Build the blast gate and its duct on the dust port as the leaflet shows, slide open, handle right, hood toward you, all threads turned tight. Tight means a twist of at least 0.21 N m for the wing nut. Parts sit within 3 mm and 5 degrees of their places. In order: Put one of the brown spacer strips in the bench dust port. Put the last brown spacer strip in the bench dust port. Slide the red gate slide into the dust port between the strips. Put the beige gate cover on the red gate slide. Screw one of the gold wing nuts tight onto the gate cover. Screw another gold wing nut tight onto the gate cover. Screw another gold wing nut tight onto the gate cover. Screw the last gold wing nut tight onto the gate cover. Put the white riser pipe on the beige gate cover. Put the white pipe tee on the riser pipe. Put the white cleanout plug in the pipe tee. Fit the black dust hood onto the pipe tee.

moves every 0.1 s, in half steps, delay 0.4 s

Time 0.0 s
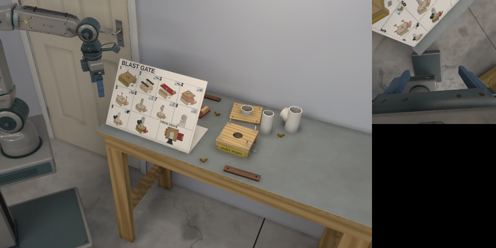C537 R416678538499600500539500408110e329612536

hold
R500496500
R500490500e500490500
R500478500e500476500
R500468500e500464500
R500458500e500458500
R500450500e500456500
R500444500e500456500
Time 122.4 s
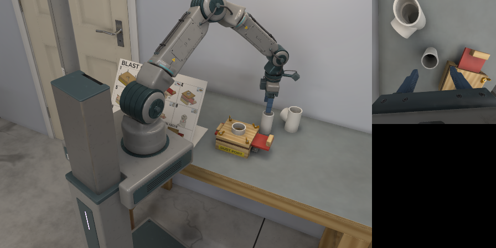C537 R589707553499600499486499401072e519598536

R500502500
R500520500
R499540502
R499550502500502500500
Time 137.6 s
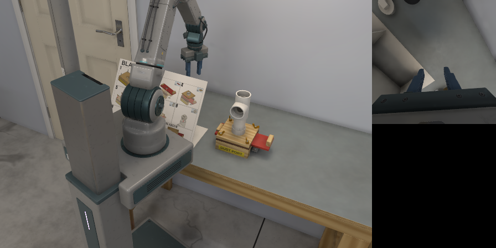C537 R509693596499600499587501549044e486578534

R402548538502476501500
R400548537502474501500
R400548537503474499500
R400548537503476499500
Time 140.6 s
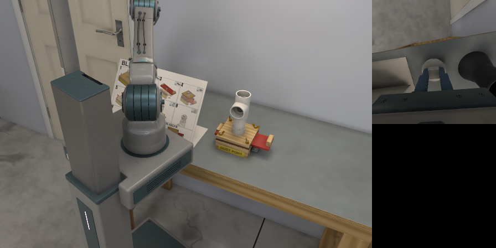C537 R453734618499600499554501584023e463608563

R576436447498536499500
R576436447498536499500
R576436447498538499500
R576438447498538499500
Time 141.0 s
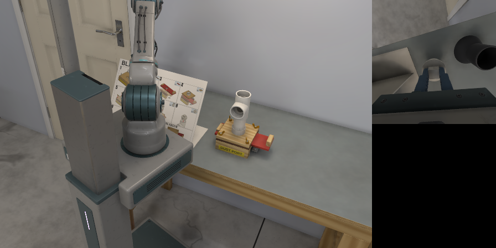C537 R461723613499600500564500577023e466597557

R575436449500538500500
R577436450500536500500
R576436447497536501500
R576438447497538501500
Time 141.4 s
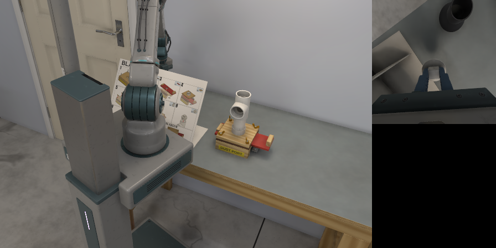C537 R474712604500600500580500560023e471585545

R576438447498538499500
R576436447498538499500
R576436447500536500500
R576438447500536500500
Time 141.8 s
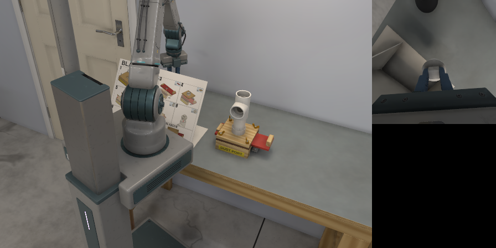C537 R490699593499600500593500536023e476575532

R577438448498538499500
R576438447498538499500
R576442445498536499500
R578450440500532500500
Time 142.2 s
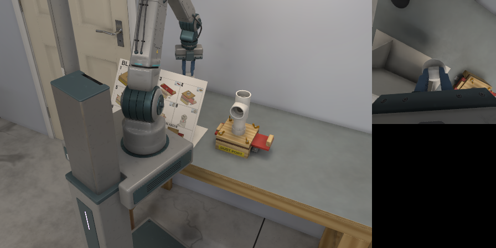C537 R507684580499600500600501506023e478568520

R579462432500528500500
R580476425498522499500
R577488422498518499500
R575498419501516498500
